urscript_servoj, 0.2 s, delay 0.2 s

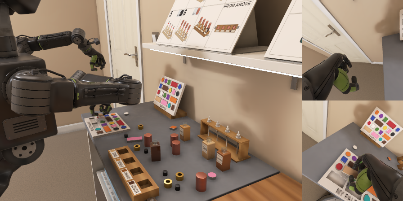R joints 78 -7 -91 101 -133 100 -66, 366 152 34, -8 13 -99, 99 -13 -9, 12, tips 18 28 107, 18 65 108, 6 45 62, -10 42 56, -22 42 51. L joints 131 70 -116 111 73 -80 65, 480 379 211, 0 0 -100, -91 -42 0, 17, tips 17 -24 106, 17 -70 107, 6 -43 74, -10 -40 66, -21 -39 60. Torso joints 315. Base. Camera -54 -845 448, 56 77 -31, 80 -60 -4
servoj([1.3609, -0.1199, -1.5912, 1.7635, -2.3255, 1.7470, -1.1517]) # right
rq_move(224) # right
set_thumb([0.018, 0.028, 0.107]) # right
set_index([0.018, 0.065, 0.108]) # right
set_middle([0.006, 0.045, 0.062]) # right
set_ring([-0.010, 0.042, 0.056]) # right
set_little([-0.022, 0.042, 0.051]) # right
servoj([2.2831, 1.2302, -2.0320, 1.9426, 1.2765, -1.3994, 1.1278]) # left
rq_move(209) # left
set_thumb([0.017, -0.024, 0.106]) # left
set_index([0.017, -0.070, 0.107]) # left
set_middle([0.006, -0.043, 0.074]) # left
set_ring([-0.010, -0.040, 0.066]) # left
set_little([-0.021, -0.039, 0.060]) # left
set_torso([0.315])
set_base([0.000, 0.000, 0.0000])

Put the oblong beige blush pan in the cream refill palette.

servoj([1.3435, -0.2554, -1.6239, 1.6830, -2.3172, 1.7965, -0.9966]) # right
rq_move(255) # right
set_thumb([0.018, 0.034, 0.104]) # right
set_index([0.019, 0.058, 0.106]) # right
set_middle([0.006, 0.044, 0.063]) # right
set_ring([-0.011, 0.042, 0.057]) # right
set_little([-0.021, 0.041, 0.052]) # right
servoj([2.2833, 1.2271, -2.0313, 1.9417, 1.2779, -1.4004, 1.1292]) # left
rq_move(208) # left
set_thumb([0.017, -0.024, 0.107]) # left
set_middle([0.006, -0.044, 0.074]) # left
set_base([0.000, 0.000, 0.0002])
